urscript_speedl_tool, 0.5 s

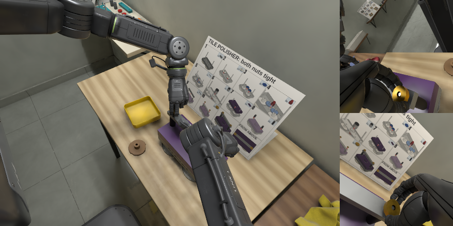R 145 550 287, 0 100 0, 87 0 49, 24, tips 11 21 104, 20 58 105, 5 57 105, -9 36 48, -19 35 43. L 16 552 454, 1 100 1, -6 -1 100, 24, tips 13 -21 105, 20 -58 105, 5 -56 105, -8 -36 47, -18 -35 43. Base. Camera 724, 0 79 62, 100 0 0

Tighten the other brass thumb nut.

speedl(in_tool([0.001, -0.003, 0.001, 0.06, 0.02, -1.55]), a=5) # right
rq_move(149) # right
set_thumb([0.001, -0.017, 0.002]) # right
set_index([0.001, 0.014, 0.001]) # right
set_middle([0.000, 0.014, 0.002]) # right
set_ring([-0.001, -0.002, 0.005]) # right
set_little([0.000, -0.002, 0.002]) # right
speedl(in_tool([0.001, 0.001, 0.000, -0.02, -0.04, -1.61]), a=5) # left
rq_move(149) # left
set_thumb([0.001, 0.018, 0.002]) # left
set_index([0.001, -0.015, 0.001]) # left
set_middle([0.000, -0.017, 0.002]) # left
set_ring([0.000, -0.001, 0.002]) # left
set_little([0.000, 0.000, 0.002]) # left
set_base([0.000, 0.000, 0.000])
